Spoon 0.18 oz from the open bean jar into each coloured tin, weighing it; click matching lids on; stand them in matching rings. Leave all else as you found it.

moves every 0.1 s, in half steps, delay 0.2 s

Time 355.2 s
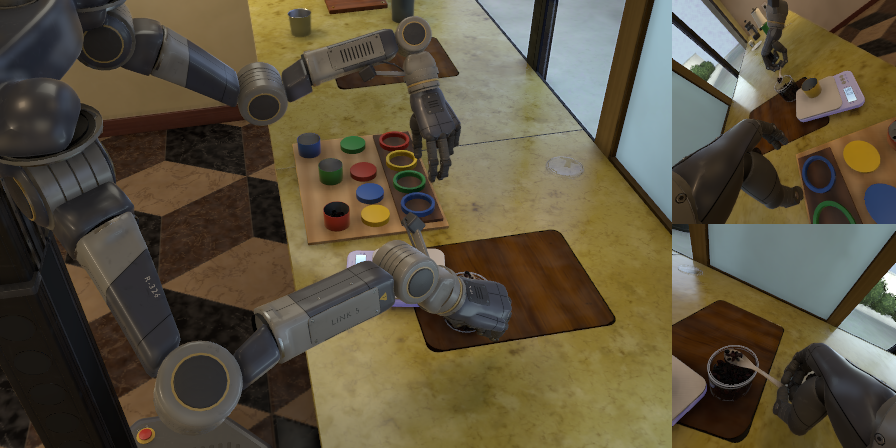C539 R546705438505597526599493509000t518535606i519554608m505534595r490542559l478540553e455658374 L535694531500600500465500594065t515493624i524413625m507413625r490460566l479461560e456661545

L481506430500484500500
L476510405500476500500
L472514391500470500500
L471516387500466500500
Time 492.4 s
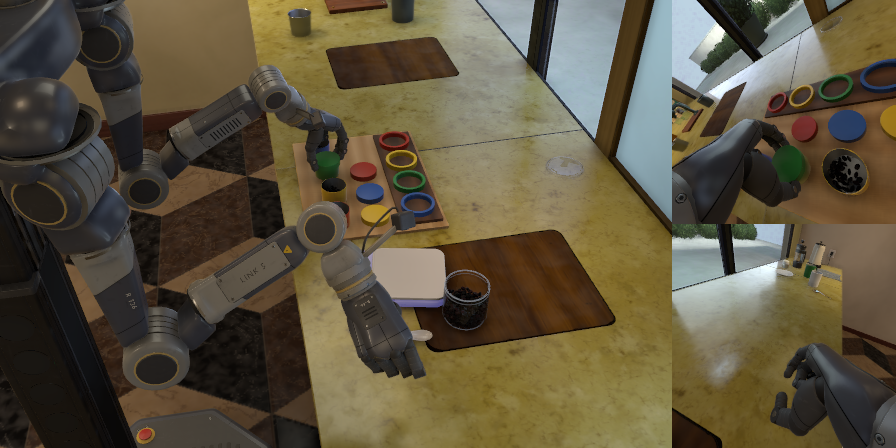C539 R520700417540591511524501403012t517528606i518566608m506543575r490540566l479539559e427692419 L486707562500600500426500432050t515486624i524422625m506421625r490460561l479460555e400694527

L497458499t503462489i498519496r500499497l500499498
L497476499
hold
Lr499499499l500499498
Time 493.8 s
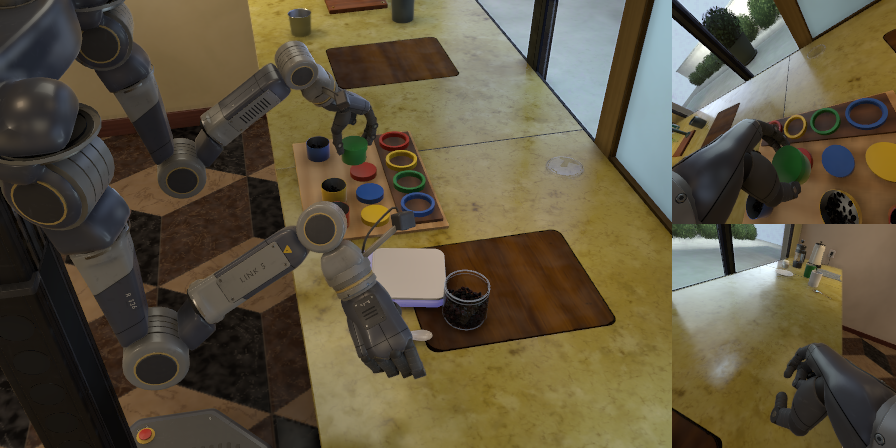C539 R520700417540591511524501403012t517528606i518566608m506543575r490540566l479539559e427692419 L506698557500600500417499444050t515486624i525422625m506421625r490457556l478459551e423689532

L578498479501516497500t502478496
L552498485499510498500
L525498492499506498500i499511499
L506498499
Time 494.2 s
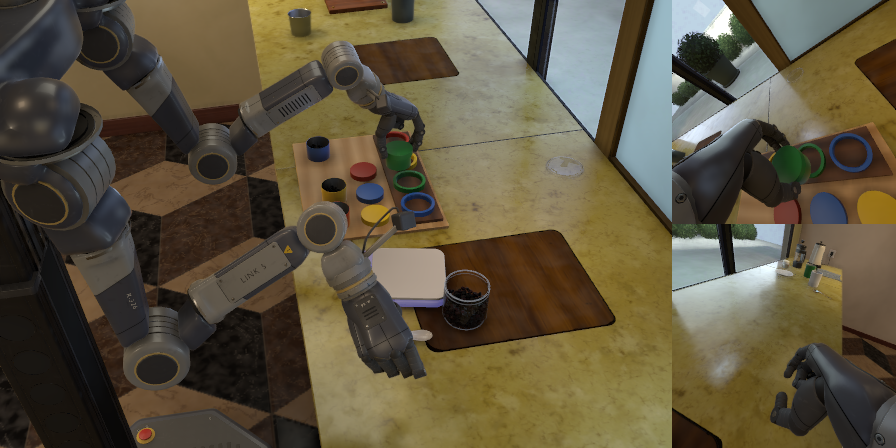C539 R520700417540591511524501403012t517528606i518566608m506543575r490540566l479539559e427692419 L526698551499600500410499456050t515486624i524422625m506421625r490457556l478459551e435683533

hold
Lm499511497
hold
hold
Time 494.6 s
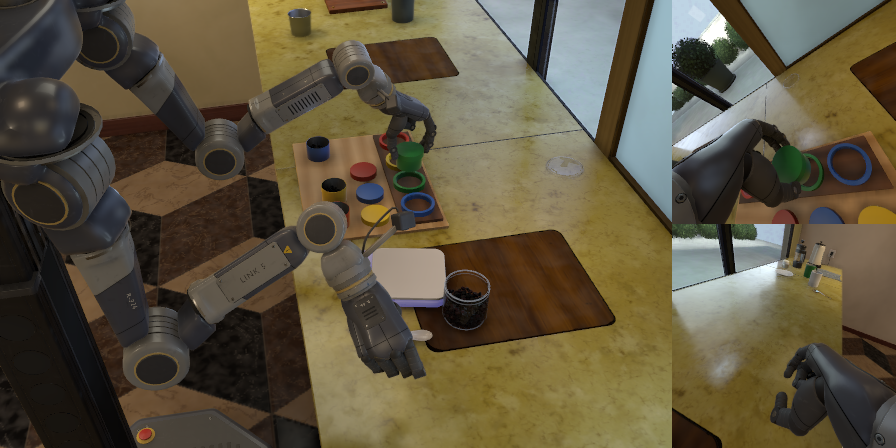C539 R520700417540591511524501403012t517528606i518566608m506543575r490540566l479539559e427693419 L528698551500600500409500458050t515486624i524422626m506421625r490457556l478459551e436683533

hold
hold
hold
hold
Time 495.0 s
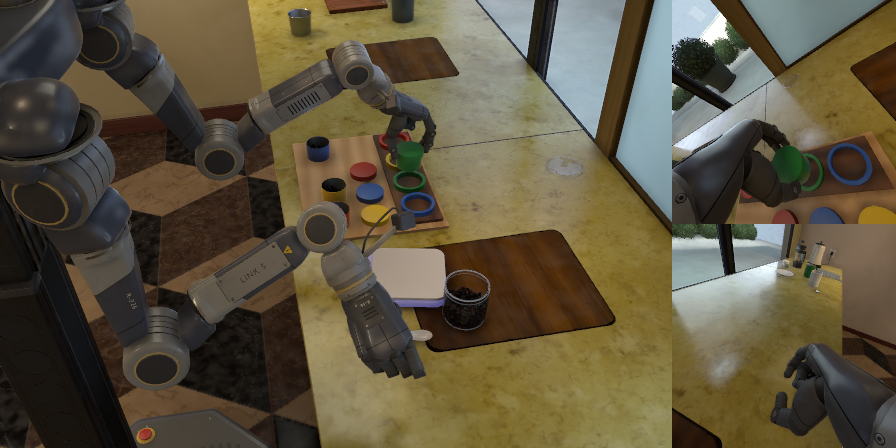C539 R520700417540591511524501403012t517528606i518566608m506543575r490540566l479539559e427692419 L528698551500600500409500458050t515486624i524422626m506421625r490457556l478459551e435683533

L499510498
L501524497502500499500
L503538498
L502546499
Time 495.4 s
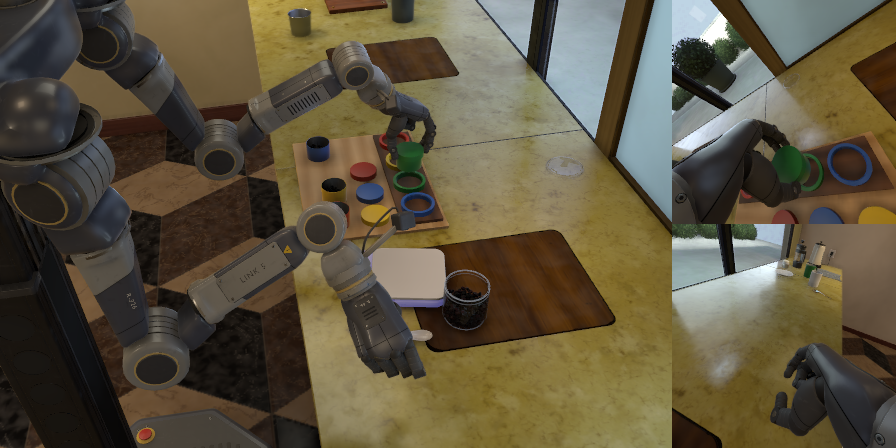C539 R520700417540591511524501403012t517528606i518566608m506543575r490540566l479539559e427692419 L529701550500600500409500458050t515486624i524422626m506421625r490457556l478459551e434684533

L499542498t500479497
L497532499
L497522499
L500512500
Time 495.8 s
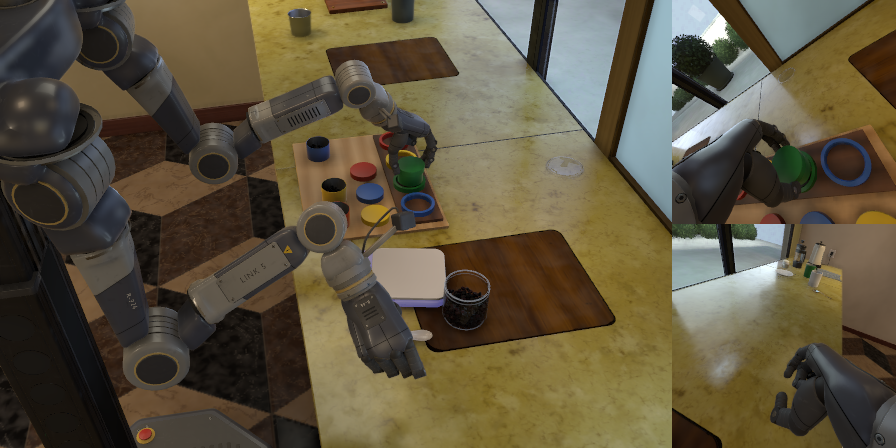C539 R520700417540591511524501403012t517528606i518566608m506543575r490540566l479539559e427692419 L529709550500600500409500458050t515487624i524422626m505421625r490457556l478459551e432685532

hold
L497508499500500500500
Lt503477496i499509498m501510498
hold
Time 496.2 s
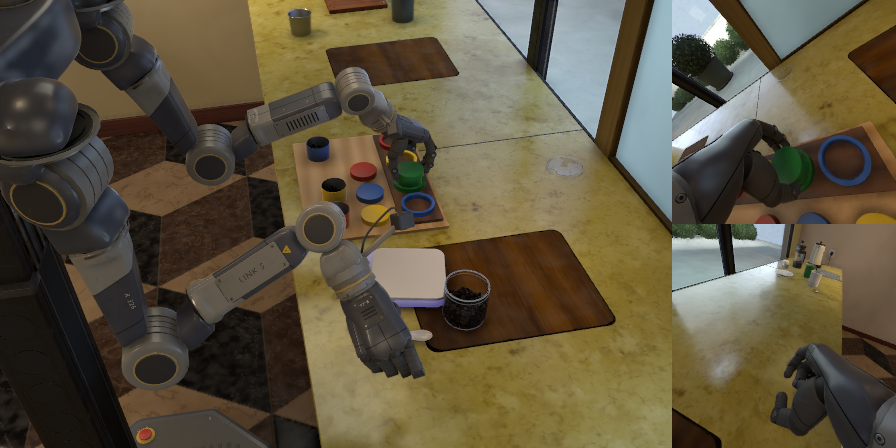C539 R520700416540591511524501403012t517528606i518566608m506543575r490540566l479539559e427692419 L529711550501600501409501457050t513487624i524423626m505421625r490457556l478459551e431685532

Lt502483498i499507499m500507499
Lt501494500i500502500m499503500
L499506498t500501500i500499500m499499500
Lt500502500i500498500m500498500
Lt500503500i500497500m500497500
Lt500504500i500496500m500496500
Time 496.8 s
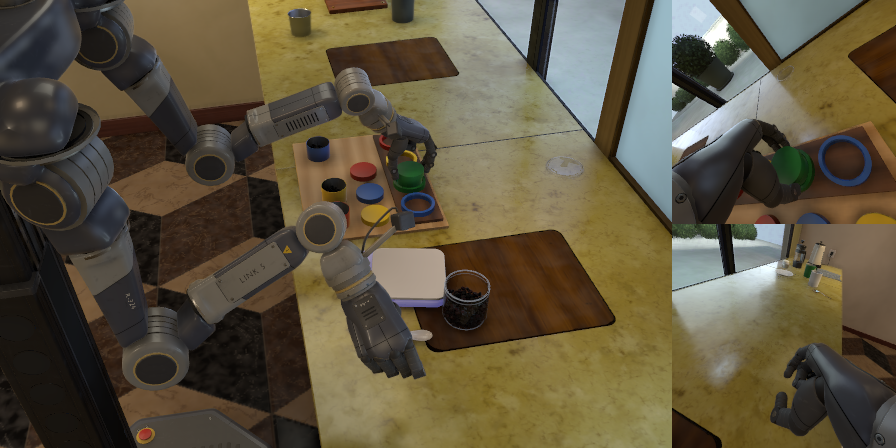C539 R520700417540591511524501403012t517528606i518566608m506543575r490540566l479539559e427692419 L529712550501600501409501458054t513490624i524421625m505420625r490457556l478459551e431685532

Lt501508500i500490500m500491500r500500503l500500503
Lt501506500r500501504l500501503
Lt501503500m501495500r500502507l501502506
Lr500501504l500501504
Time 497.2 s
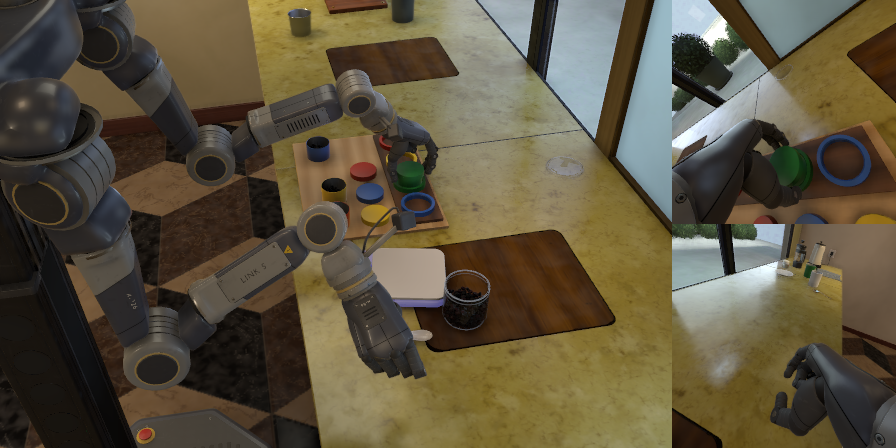C539 R520700417540591511524501403012t517528606i518566608m506543575r490540566l479539559e427693419 L529712550501600501409501458070t514496624i524412625m505412625r490458558l478459553e431686532

Lr500500503l500500503
L497498499r500500502l500500502
L497494499r500500502
L496482500r500500502
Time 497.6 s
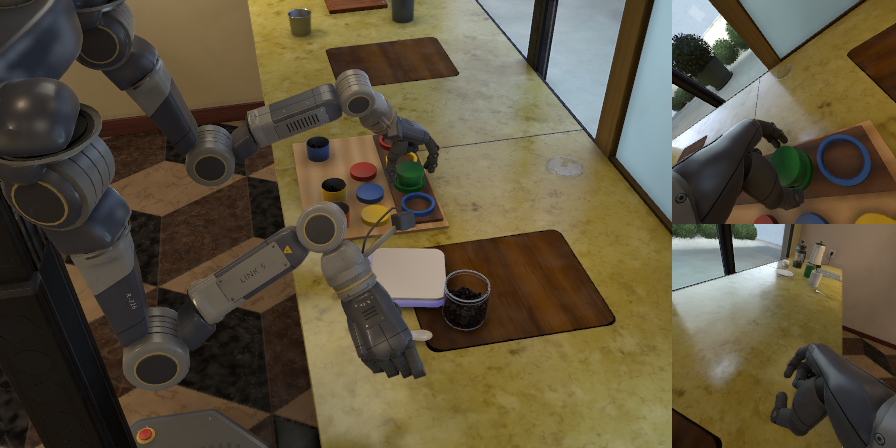C539 R520700417540591511524501403012t517528606i518566608m506543575r490540566l479539559e427692419 L529712550501600501409501458072t514497624i524410625m506410625r490459563l478460557e431686532

L495468503l501500501
L483460510500496500500r500501501
L472458515500488500500r500501501
L463468520500474500500
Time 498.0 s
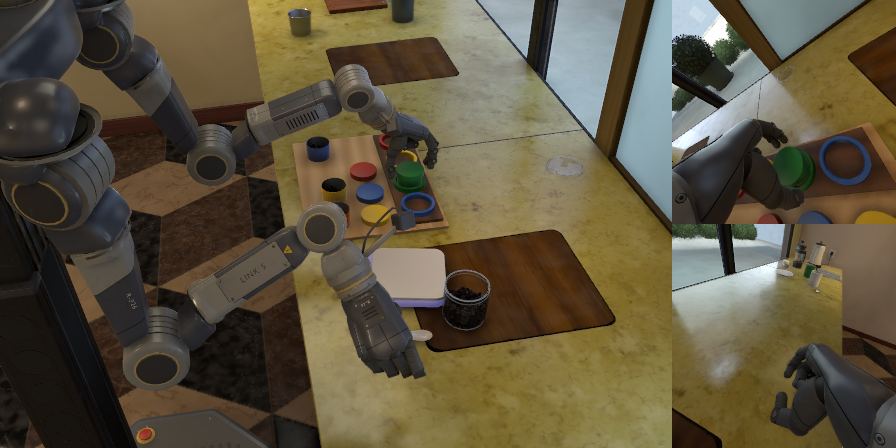C539 R520700417540591511524501403012t517528606i518566608m506543575r490540566l479539559e427692419 L529707551501600501410501457072t514497624i524410625m506410625r490459565l479460559e432685532

L461482521500462500500
L463494520500454500500
L465498519498450501500
L466498518498448501500
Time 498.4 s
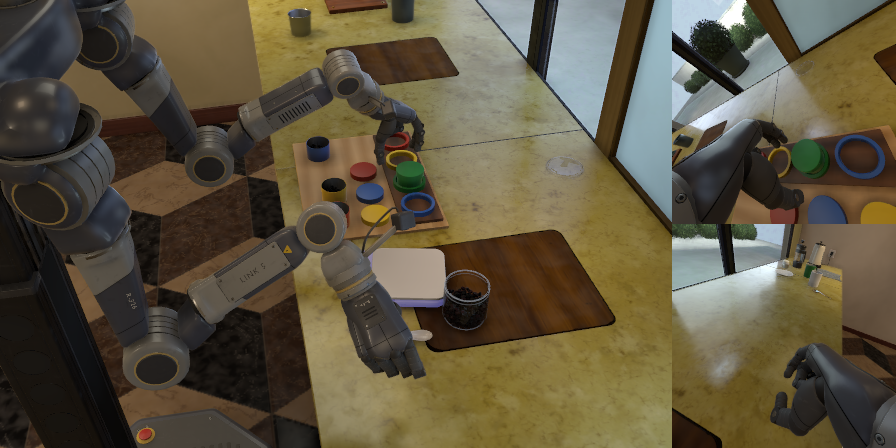C539 R520700417540591511524501403012t517528606i518566608m506543575r490540566l479539559e427692419 L521702555501600501422501438072t514497624i524410625m506410625r490460566l479460559e430686531

L468498517501448502500
L467500520501450502500
L466502521500452500500
L463512520500462500500
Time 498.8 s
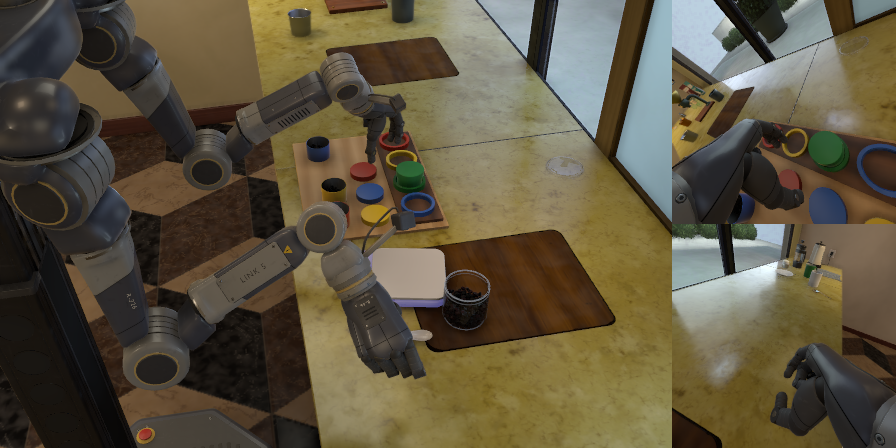C539 R520700417540591511524501403012t517528606i518566608m506543575r490540566l479539559e427692419 L514701559500600500452501412072t514497624i524410625m506410625r490460566l479460559e431686529

L465524519500474500500
L472536515500486500500
L480544510
L490538506
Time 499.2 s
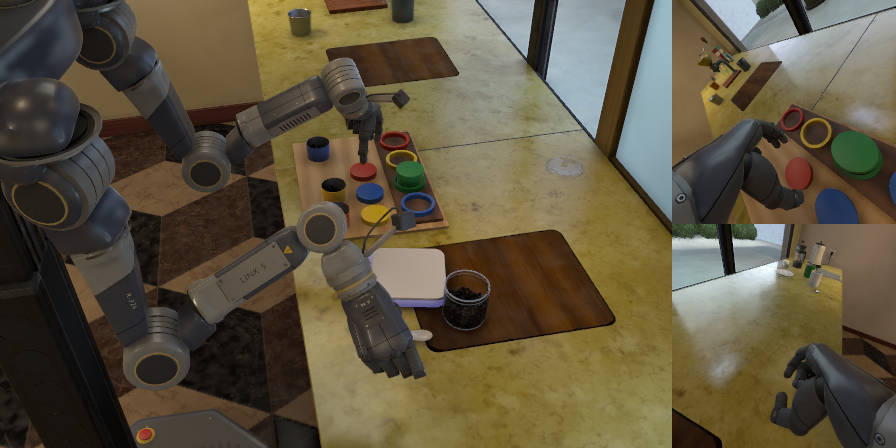C539 R520700417540591511524501403012t517528606i518566608m506543575r490540566l479539559e427692419 L506707564501600500477500403072t514497624i524410625m506410625r490460566l479460559e427687528

L497526502
L499512498
hold
hold
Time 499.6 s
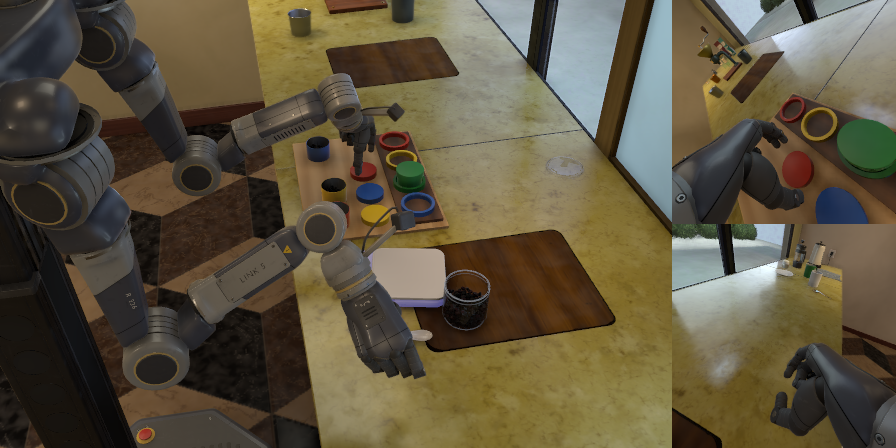C539 R520700417540591511524501403012t517528606i518566608m506543575r490540566l479539559e427692419 L505713565500600500477500403072t514497624i524410625m506410625r490460566l479460559e425689528

hold
hold
L498506501
L498514501
L497522499
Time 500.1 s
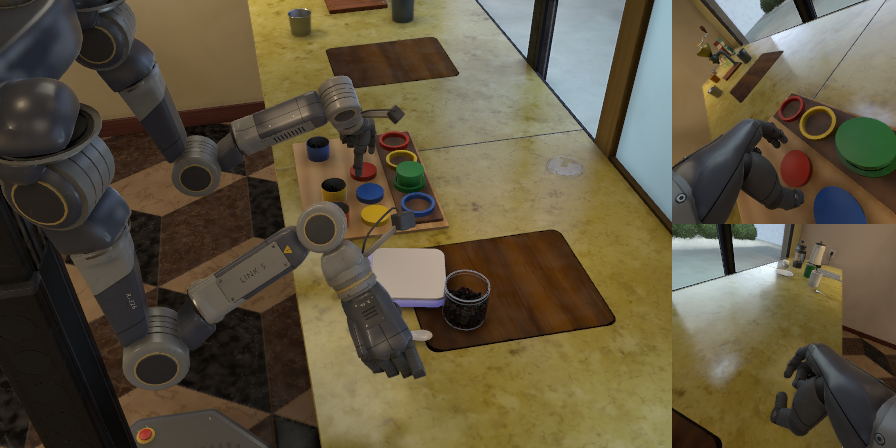C539 R520700417540591511524501403012t517528606i518566608m506543575r490540566l479539559e427692419 L505714565500600500477500403072t514497624i524410625m506410625r490460566l479460559e424689528

L497524499
L500520500
L498512501
L497504499
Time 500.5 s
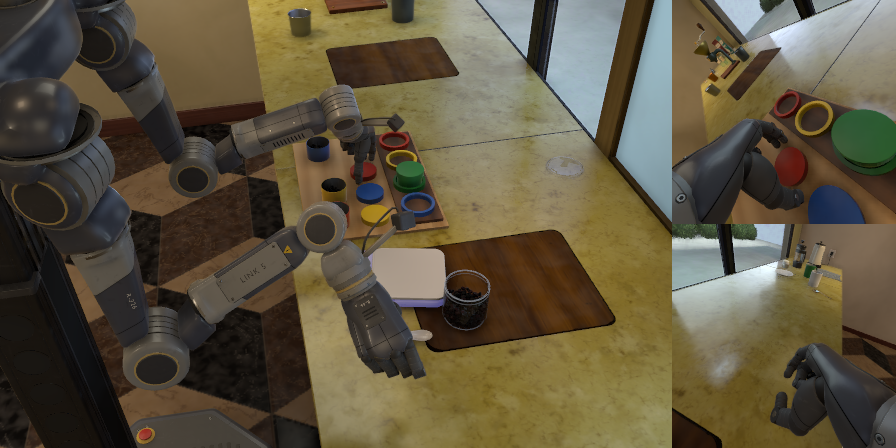C539 R520700417540591511524501403012t517528606i518566608m506543575r490540566l479539559e427692419 L505719565500600500477500403072t514497624i524410625m506410625r490460566l479460559e423689528

L497502499498500501500
hold
Lm500500501
Lt500495500i500505500m500504501
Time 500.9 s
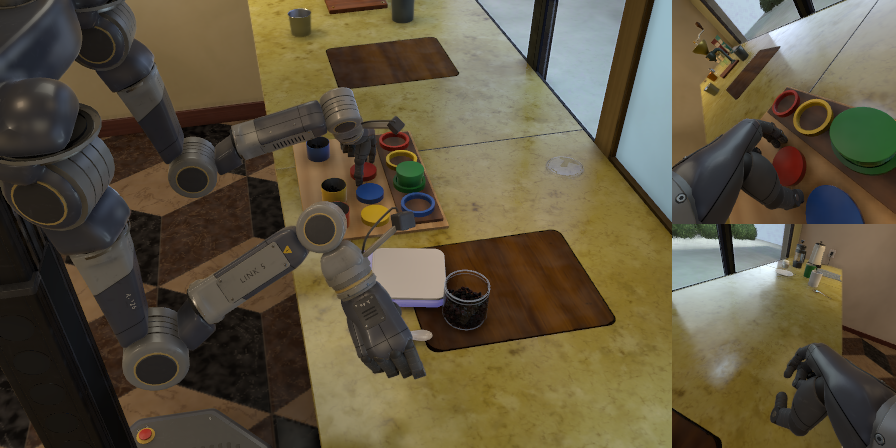C539 R520700417540591511524501403012t517528606i518566608m506543575r490540566l479539559e427692419 L505719565500600500477500403071t515497624i524410625m506410625r490460566l479460559e423689528

Li500506500m500505500
Lt500495500i500506500m500505500
Lt500495500i500506500m500505500
Li500505500m500505500
Lt500495500i500505500
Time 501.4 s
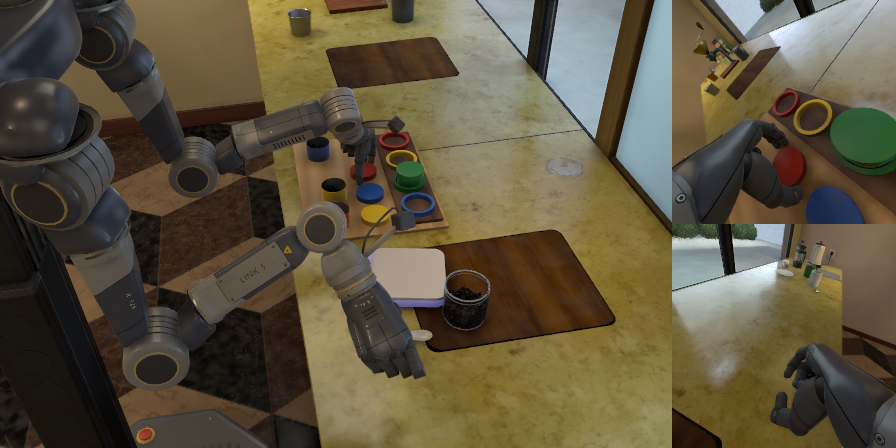C539 R520700417540591511524501403012t517528606i518566608m506543575r490540566l479539559e427692419 L505719565500600500477500403063t515492624i524418625m507411625r490460566l479460559e423689528

Lt500495500i500505500m500505500
Lt501500500i500501500m500505500
Li500499500
Lm500501500
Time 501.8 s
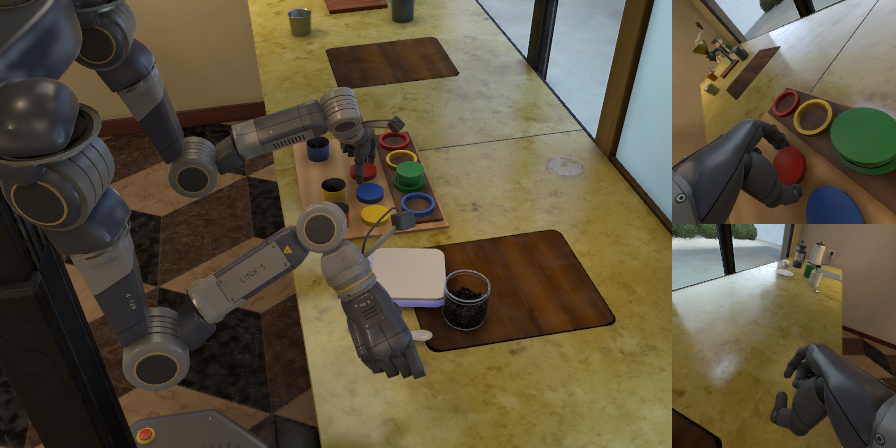C539 R520700417540591511524501403012t517528606i518566608m506543575r490540566l479539559e427692419 L505719565500600500477500403058t515490624i524421625m507414625r490460566l479460559e423689528

Lt500494500i500503500m500502500
Lt501488500i499506500m500505500r500500497l500500498
Lt501484498i499508499m499507499
L497494499i499509499r500500497l501500497
L497482499t501486498i499512498m500506499r500500497
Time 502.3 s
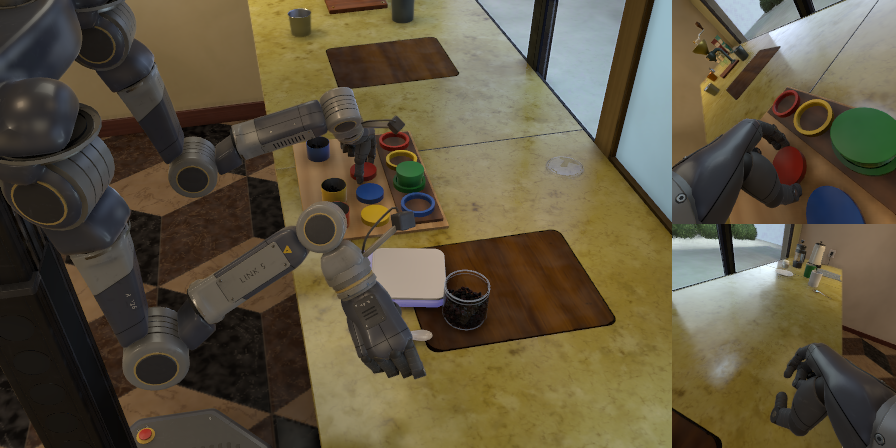C539 R520700417540591511524501403012t517528606i518566608m506543575r490540566l479539559e427692419 L505719565500600500477500403055t515488625i524421625m507416625r490460564l479460558e423689528

L498458497i499513499r500500497l501500498
L495442491r500500497l500500498
L487440475500508500500m500504500r500500497l500500498
L479448457500518500500
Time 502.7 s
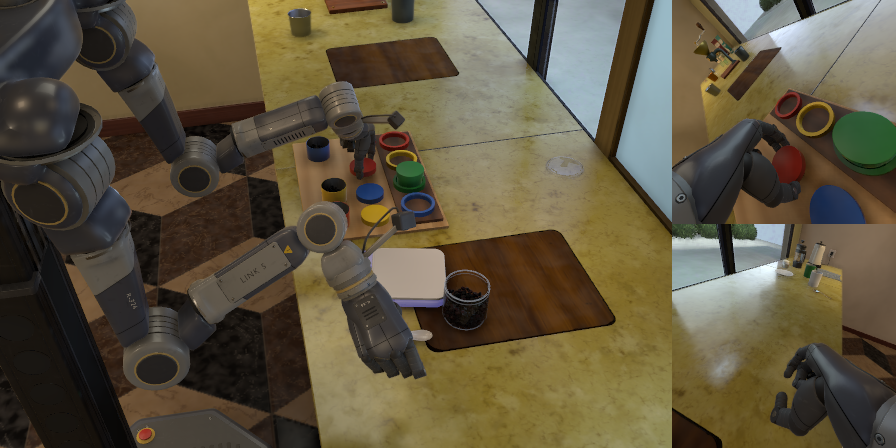C539 R520700417540591511524501403012t517528606i518566608m506543575r490540566l479539559e427692419 L505713564500600500477500403051t515487624i524421626m506419624r490460561l479460555e425688528

L473464439500530500500t502485499r500499498l500499498
L470478431500544500500
L468484428500552500500
L467486429500552500500i499511498r499499499l500499499
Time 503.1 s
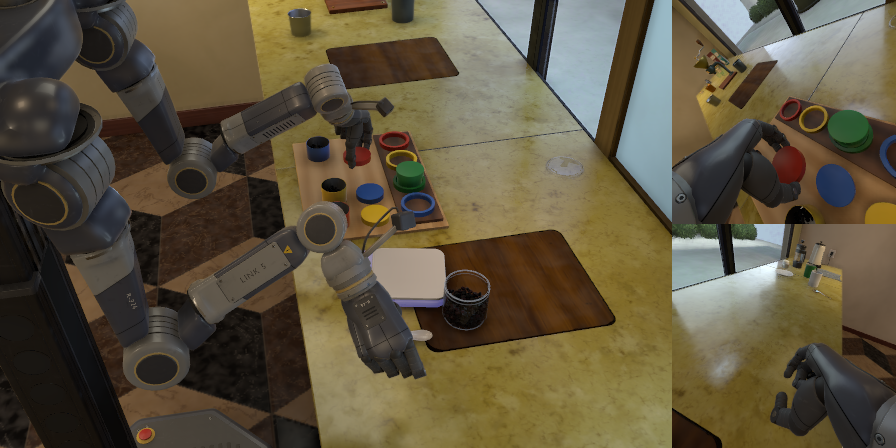C539 R520700417540591511524501403012t517528606i518566608m506543575r490540566l479539559e427692419 L500703553500600500460500409051t514487624i524422626m506420625r490460558l479460553e419691527

L469490432500546500500
L472492438500536500500
L479494454498520501500r500499499
L486498469498510501500
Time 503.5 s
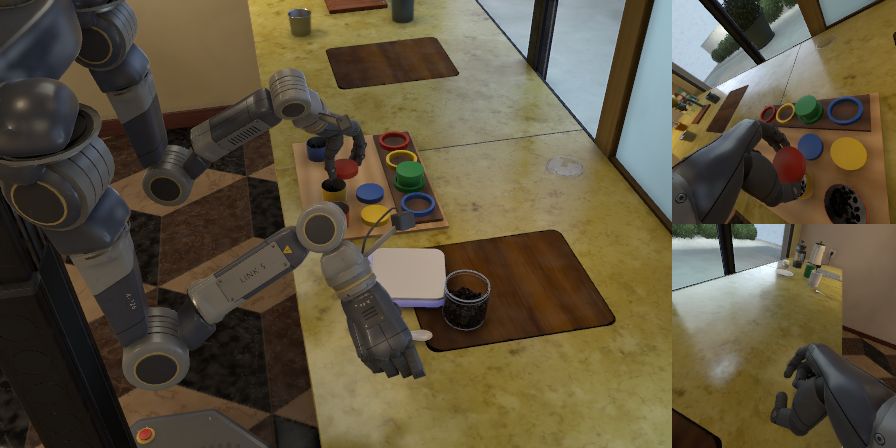C539 R520700417540591511524501403012t517528606i518566608m506543575r490540566l479539559e427692419 L494700538500600500429501429051t515487625i524422626m506420625r490459557l478459552e409693526

L492500486
hold
hold
L498502489
